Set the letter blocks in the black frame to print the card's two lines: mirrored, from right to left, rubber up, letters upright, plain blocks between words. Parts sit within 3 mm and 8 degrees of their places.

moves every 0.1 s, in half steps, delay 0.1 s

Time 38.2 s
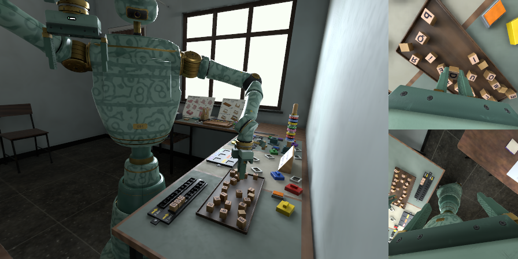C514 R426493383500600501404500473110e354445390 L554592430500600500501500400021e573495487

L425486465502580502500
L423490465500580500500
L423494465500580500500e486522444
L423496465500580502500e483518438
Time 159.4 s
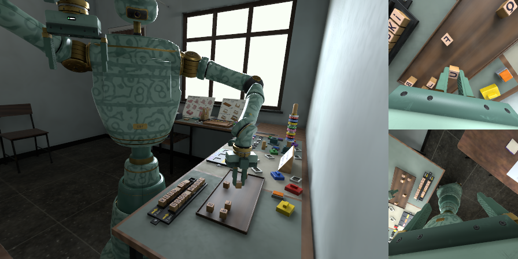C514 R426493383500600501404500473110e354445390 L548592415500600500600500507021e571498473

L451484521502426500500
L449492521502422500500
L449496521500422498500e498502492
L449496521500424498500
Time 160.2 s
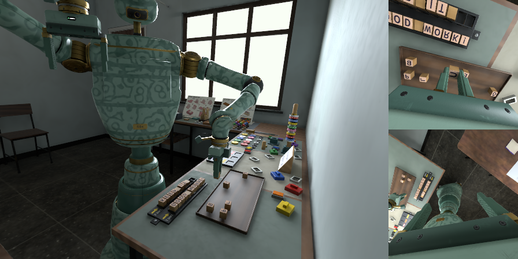C514 R426493383500600501404500473110e354445390 L527588424500600500539500592021e570499473

L449500521500424500500
L449502521500424500500
L449502521500422500500
L449504521500424500500
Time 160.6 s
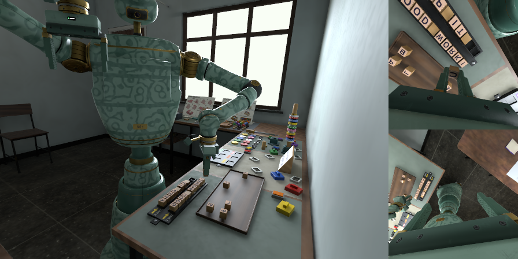C514 R426493383500600501404500473110e354445390 L516589429500600500483500599021e568504471

L451510521500424500500
L453516520500424500500
L461518517500432500500
L468520513500444500500
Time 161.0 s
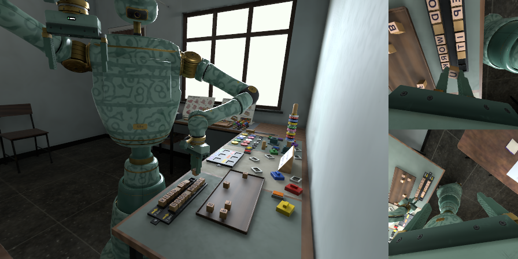C514 R426493383500600501404500473110e354445390 L505591433500600500432500574021e565510468

L479516509500462500500
L489510504500480498500
L495504503
L498502502500498500500
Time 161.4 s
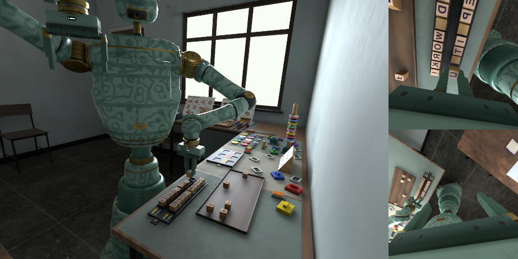C514 R426493383500600501404500473110e354445390 L500594435500600500414500551021e562515467

hold
hold
L500498500
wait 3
L500506502
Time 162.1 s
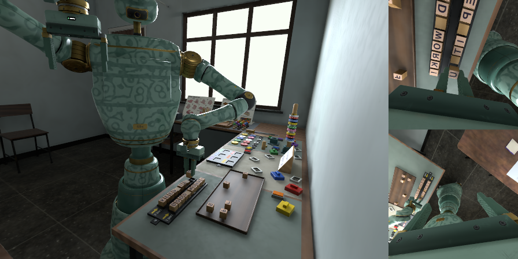C514 R426493383500600501404500473110e354445390 L500595436500600500413500550021e562516467

L500512502
L500520502
L500526502
L500524502
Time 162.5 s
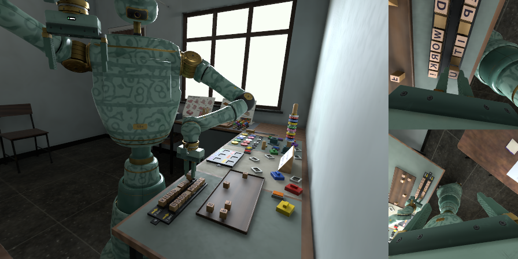C514 R426493383500600501404500473110e354445390 L501598436500600500413500550021e561517468

L500516500
L500512500
L500512500
L500510500
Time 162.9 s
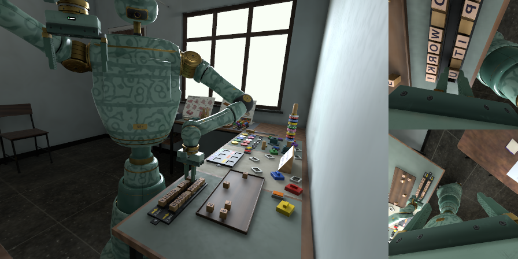C514 R426493383500600501404500473110e354445390 L500602436500600500413500550021e560518468

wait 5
L500500500
hold
hold
hold
L500500500500500500510
hold
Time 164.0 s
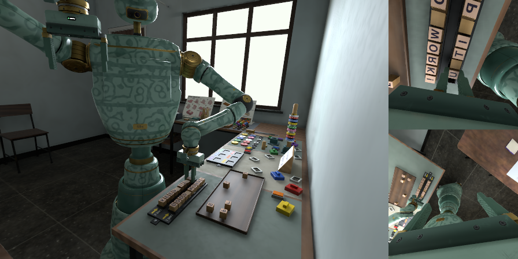C514 R426493383500600501404500473110e354445390 L501603436500600500413500550021e560519468

hold
hold
L498490502
L498468502
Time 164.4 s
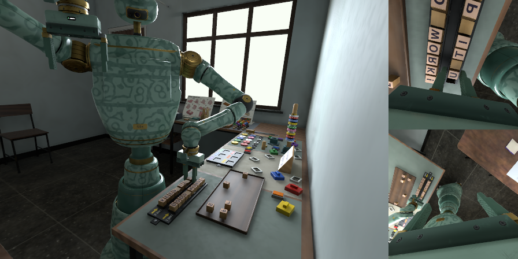C514 R426493383500600501404500473110e354445390 L501603436500600500413500550031e560519468

L506450490
L521448465
L538454437500496500500
L551464415500494500500
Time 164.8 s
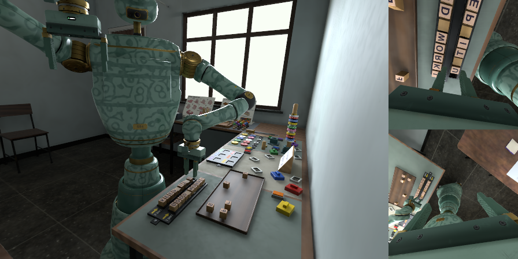C514 R426493383500600500404500473110e354445390 L502594433500600500413500550031e562514467

L557472402500494500500
L560480397500494500500
L562488397500492500500
L562498397500492500500
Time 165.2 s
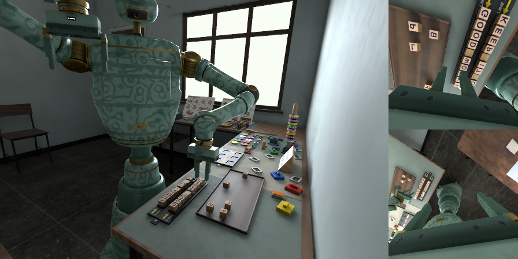C514 R426493383500600500404500473110e354445390 L514588412500600500411500546031e563509461

L557506402500494500500
L549514416498494500500
L539518434
L526516458498498498500
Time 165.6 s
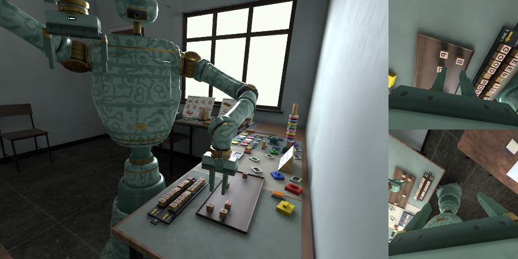C514 R426493383500600500404500473110e354445390 L526589391499600501409499541031e558509452

L515512476
L506506490
hold
hold
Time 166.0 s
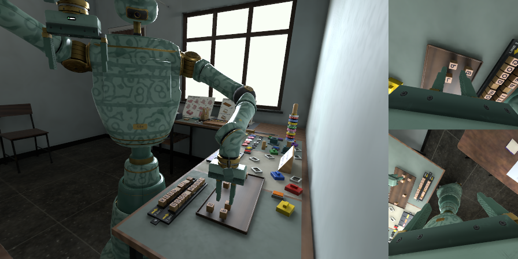C514 R426493383500600501404500473110e354445390 L530591385500600500408500540031e555510448

hold
hold
L500516502500498500500
L499530504
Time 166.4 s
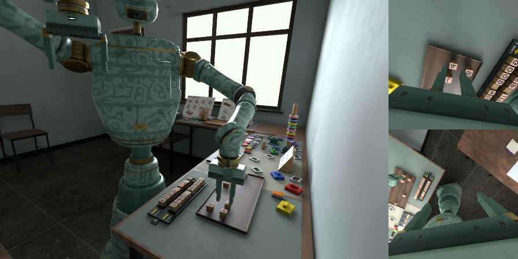C514 R426493383500600501404500473110e354445390 L530592385500600500408500540031e555510449

L499542504
L500546502
L500538500
L498526500
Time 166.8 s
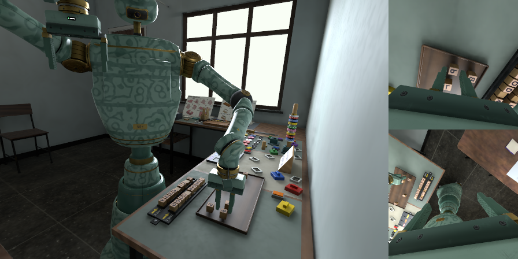C514 R426493383500600501404500473110e354445390 L530601385500600500408500539031e552514448

L500512500
hold
hold
L498500502502500500482
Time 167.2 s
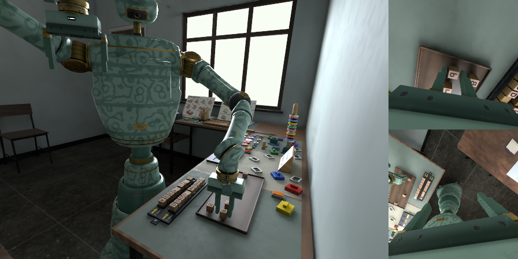C514 R426493383500600501404500473110e354445390 L530603385500600500408500539031e550516448

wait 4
L500500500500500500490
hold
hold
L500468500
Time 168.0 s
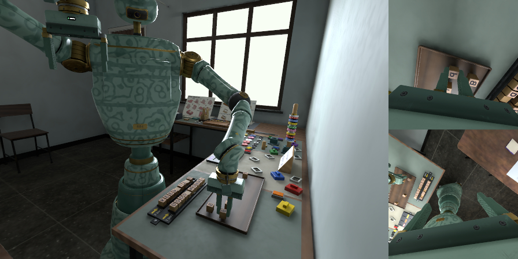C514 R426493383500600501404500473110e354445390 L530603385500600501408500539021e550516447

L497436505
L486430530e540460522
L470444562500502500500
L458462589500506500500
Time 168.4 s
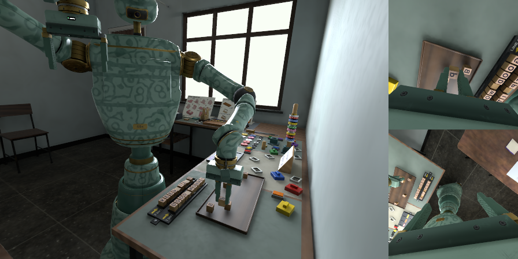C514 R426493383500600501404500473110e354445390 L528592389500600500408500540021e555511450

L448480609502508500500
L442492619502508502500
L440496619502506502500
L442504619502506500500
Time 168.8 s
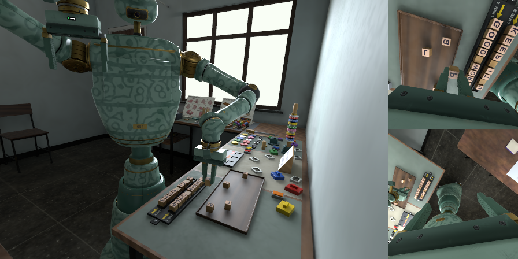C514 R426493383500600501404500473110e354445390 L517588412500600500410500544021e563508461

L443510615500508500500
L452518598500508502500
L462526580
L473528553502502500500
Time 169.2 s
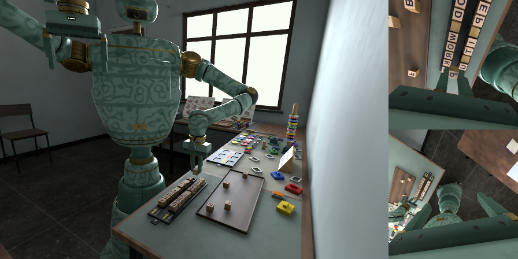C514 R426493383500600501404500473110e354445390 L506591435500600500413500549021e565511470

L484522530500502500500
L493512514
hold
hold
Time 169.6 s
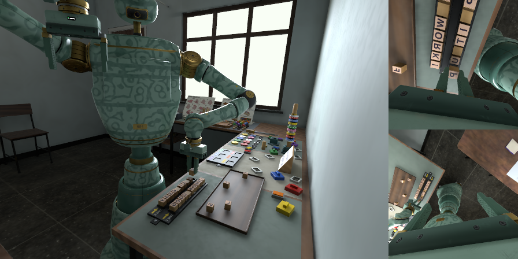C514 R426493383500600501404500473110e354445390 L503595441500600500413500550021e564514473

L500498502
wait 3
L500506500
L500512502500502500500
L500522502
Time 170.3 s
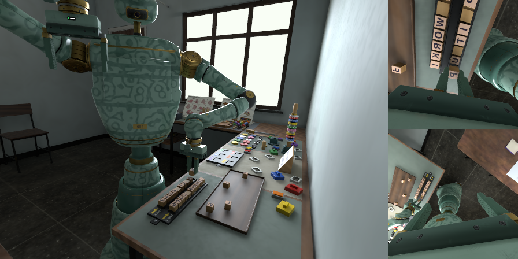C514 R426493383500600501404500473110e354445390 L503596441500600500413500550021e564514473

L500528500
L500522500
L500516500
L500514500
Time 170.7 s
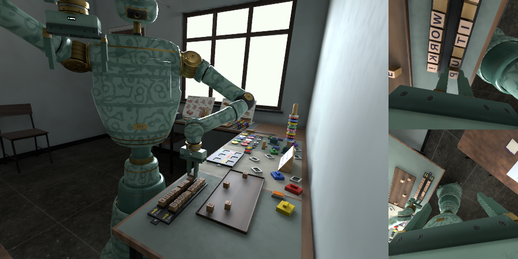C514 R426493383500600501404500473110e354445390 L503601441500600500414500550021e563516473

L500514500
hold
L500502502
hold
hold
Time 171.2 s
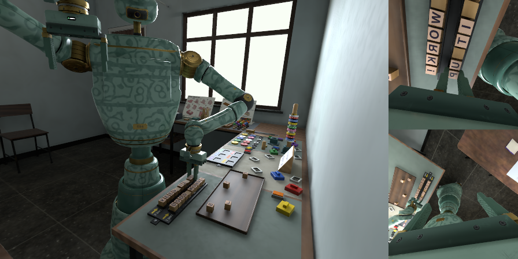C514 R426493383500600501404500473110e354445390 L503603441500600500414500550021e562518473

L500500500
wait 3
L500500500500500500510
L500500500500500500509
hold
hold
L500490502
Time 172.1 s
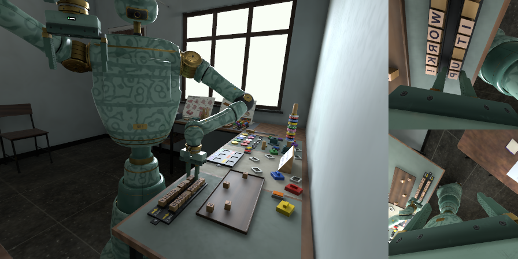C514 R426493383500600501404500473110e354445390 L503603441500600500414500550030e562518473

L500468502
L498442498500500500540
L494416491500500500540
L490402482500500500539
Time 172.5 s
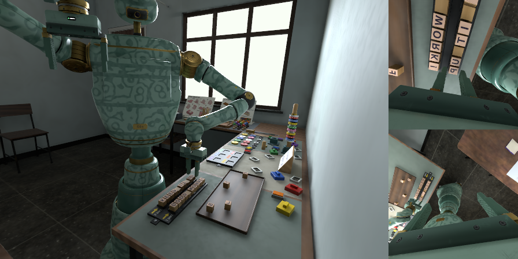C514 R426493383500600501404500473110e354445390 L503596441500600500414500550041e564515473

L483400471
L480408463
L477422460
L478440464
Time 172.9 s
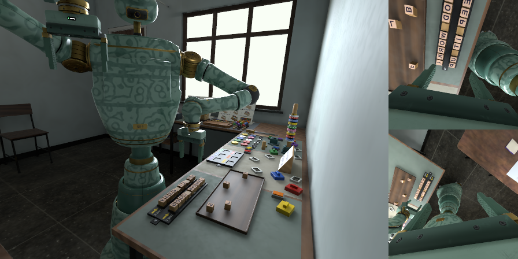C514 R426493383500600501404500473110e354445390 L500575435500600500414500550080e565508467

L484460473
L490476484
hold
hold
